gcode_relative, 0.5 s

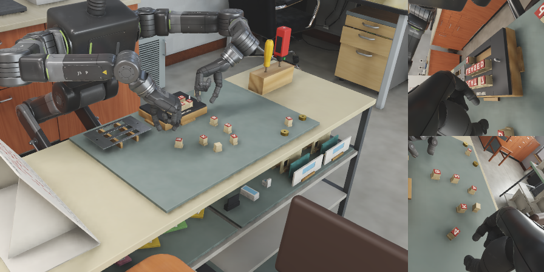R 605 -120 99, -1 1 -100, 62 78 0, 14, tips 15 26 124, 15 68 125, 6 43 73, -10 40 66, -21 40 59. L 536 108 89, 29 -42 -86, 82 58 -1, 14, tips 16 -26 124, 15 -68 125, 7 -43 74, -10 -40 66, -21 -39 60. Base. Camera 1498 -897 793, -59 62 -52, 70 71 4

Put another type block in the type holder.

T1 G91 G1 X64.6 Y-41.5 Z-0.1 A0.1 B-0.2 C16.9 S14.4
T1 M100 (middle) 0.1 1.0 0.8
T1 M100 (little) 0.1 -1.0 1.1
T2 G91 G1 X46.4 Y-121.7 Z-17.1 A3.5 B2.5 C0.2 S14.7
